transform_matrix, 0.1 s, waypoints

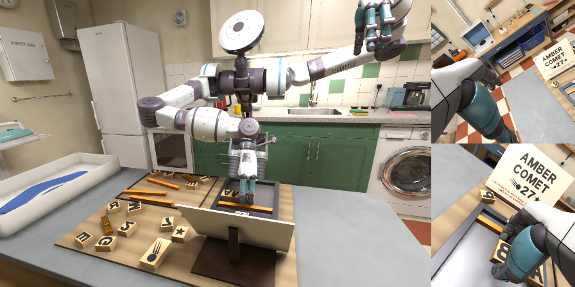R 637 128 859, 3 1 -100, 100 1 3, 51, tips 21 22 153, 30 93 155, 5 93 154. L 535 450 1346, 0 0 -100, -100 0 0, 119, tips 21 14 152, 30 -130 154, 6 -130 154. Base. Camera 1287 231 1288, -90 -31 -32, -31 95 -5
right matrix: -0.012 1.000 0.027 0.637 1.000 0.012 0.008 0.128 0.008 0.028 -1.000 0.859; gripper: 0.051; thumb: 0.021 0.022 0.153; index: 0.030 0.093 0.155; middle: 0.005 0.093 0.154
left matrix: 0.000 -1.000 -0.003 0.535 -1.000 0.000 0.001 0.450 -0.001 0.003 -1.000 1.346; gripper: 0.119; thumb: 0.021 0.014 0.152; index: 0.030 -0.130 0.154; middle: 0.006 -0.130 0.154
base: 0.000 0.000 0.000

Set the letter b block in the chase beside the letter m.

right matrix: -0.014 0.999 0.033 0.638 1.000 0.014 -0.002 0.128 -0.003 0.033 -0.999 0.858; index: 0.030 0.094 0.154; middle: 0.005 0.094 0.154
left matrix: 0.000 -1.000 0.000 0.535 -1.000 0.000 0.000 0.450 0.000 0.000 -1.000 1.346
